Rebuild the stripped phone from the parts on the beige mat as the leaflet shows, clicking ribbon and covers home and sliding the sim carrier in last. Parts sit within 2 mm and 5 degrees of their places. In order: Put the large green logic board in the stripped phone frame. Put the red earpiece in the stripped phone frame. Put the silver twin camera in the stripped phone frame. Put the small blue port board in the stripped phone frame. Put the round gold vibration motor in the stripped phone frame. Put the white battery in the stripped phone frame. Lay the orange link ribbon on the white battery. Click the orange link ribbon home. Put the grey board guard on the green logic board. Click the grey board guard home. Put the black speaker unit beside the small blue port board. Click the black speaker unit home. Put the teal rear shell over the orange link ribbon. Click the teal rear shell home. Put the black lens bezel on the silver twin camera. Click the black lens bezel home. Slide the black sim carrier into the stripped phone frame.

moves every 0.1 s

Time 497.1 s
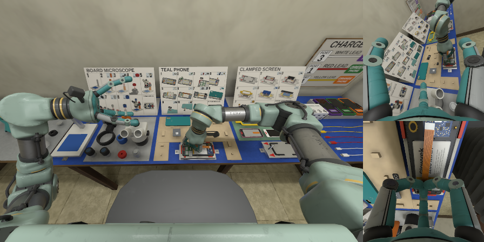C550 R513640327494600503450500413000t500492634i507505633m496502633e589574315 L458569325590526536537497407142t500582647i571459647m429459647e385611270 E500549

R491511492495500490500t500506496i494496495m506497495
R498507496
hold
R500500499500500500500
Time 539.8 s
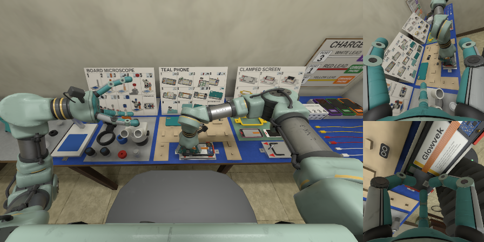C550 R508642323500600501502501400024t500476633i517510633m485509633e576566321 L458569325590526536537497407142t500582647i571459647m429459647e385612270 E500549

Rt500505500i496497500m505497500
Rt500505500i496497500m505497500
Rt500505500i496497500m505497500
R500500499t500505500i496498500m505497500
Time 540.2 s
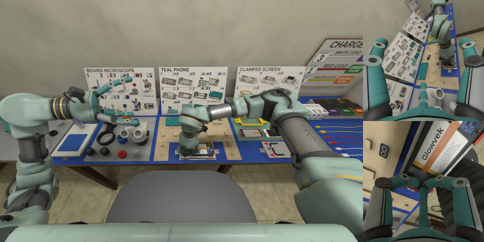C550 R508642323500600501502501400012t500482633i512507633m490505633e576566321 L458569325590526536537497407142t500582647i571459647m429459647e385612270 E500549

R500501499t500505500i495498500m505497500
R500502499t500505499i495498500m505497499
R501504499t500505499i495497500
R501506499t500505500i495497500
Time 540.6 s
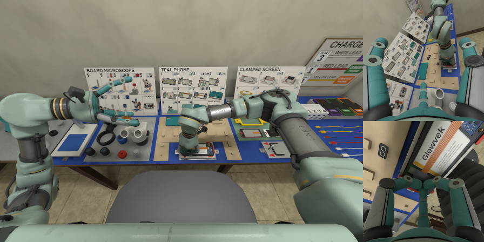C550 R508643323500600501501501400001t500489632i508504633m494503633e576567321 L458569325590526536537497407142t500582647i571459647m429459647e385612270 E500549

R501508499t500505500
R501509499t500505500
R501512499t500505499
R501515499t500505497i493496495m507497495
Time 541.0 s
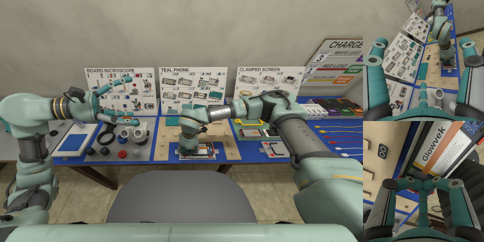C549 R508644324500600501501501400000t500492633i507504633m494503633e576568322 L458569325590526536537497407142t500582647i571459647m429459647e384612271 E500549

R501516498t500513490i482490484m518490484
R501517499t500519483i474485472m526486472
Rt500520483i473485471m527485470
R502514498m527485471
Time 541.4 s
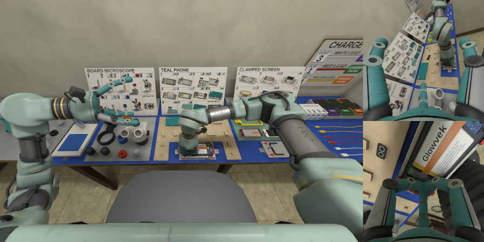C549 R507645324499600501502501400000t500493630i506503630m495503630e576568322 L458569326590526536537497407142t500582647i571459647m429459647e384612271 E500549

R502509499
R502504499
R502498499
R502493499
R501488499
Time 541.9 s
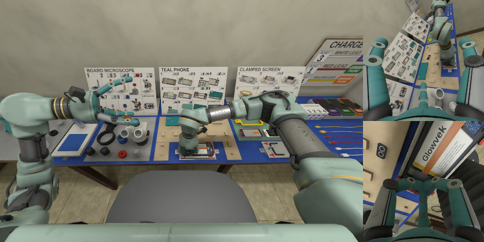C550 R508644323500600500502500400000t500493631i505503631m495502631e576568321 L458569325590526536537497407142t500582647i571459647m429459647e385612271 E500549

R501484498t500520481i474485469m527485468
R501482498i473485469
R501485498
R501489499
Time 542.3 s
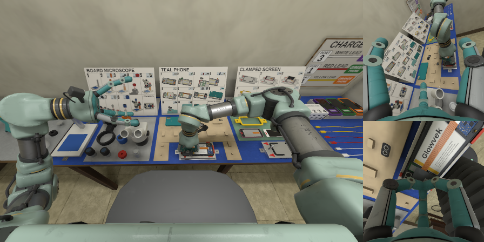C550 R508639323500600501501501400000t500493632i505502632m495502632e576565322 L458569325590526536537497407142t500582647i571459647m429459647e385612270 E500549

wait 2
Ri474486470m527486469
Rt500516485i478487475m523488475
Rt500513489i482489482m520491481
Rt500509492i486492487m515494487
R502499499t500505495i492495492m510497492
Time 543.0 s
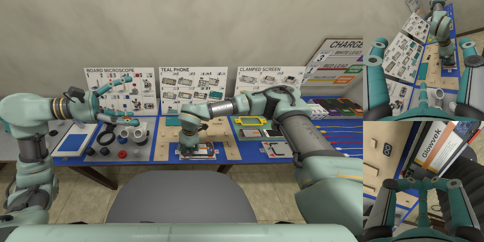C550 R508638323500600501501501400000t500493632i505502632m495502632e576564322 L458569325590526536537497407142t500582647i571459647m429459647e385612270 E500549

Rt500500498i497497497m505500497
Rt500498499i501499499m502502499
R501499499m501502499
Rt500500499
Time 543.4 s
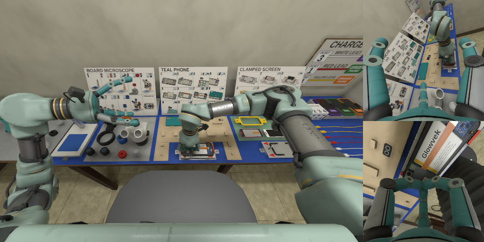C550 R508638323500600501501501400001t500490631i507502631m494503632e577564322 L458569325590526536537497407142t500582647i571459647m429459647e385612270 E500549

hold
R501499499501497501500t500491501i510506501m490508501
R502500498503488500500t500485501i515509501m485510501
R504500496506477499500t500488501
R505500495508468498500i507505501m493504501
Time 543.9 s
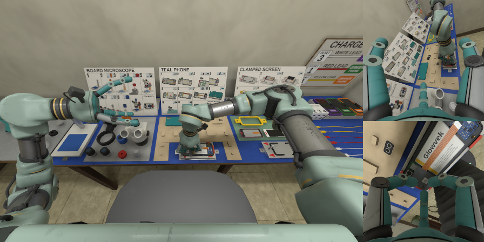C550 R508638323500600503512503401028t500477632i519509632m482512632e577563322 L458569325590526536537497407142t500582647i571459647m429459647e385612270 E500549

R505500494510463497500t500499500i502502500m498501500
R505500494510461496500t500501500i499501500m500499500
R505501494511461495500
R505500494510461494500
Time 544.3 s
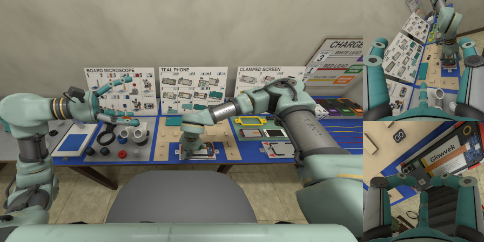C550 R510639322500599514551512415031t500477632i521511632m480512633e575558322 L458569325590526536537497407142t500582647i571459647m429459647e385612270 E500549

R505501494510461493500t500501500
R505500494509464493500i499500500
R505500495508470493500m500499500
R503500496506480495500m501499500
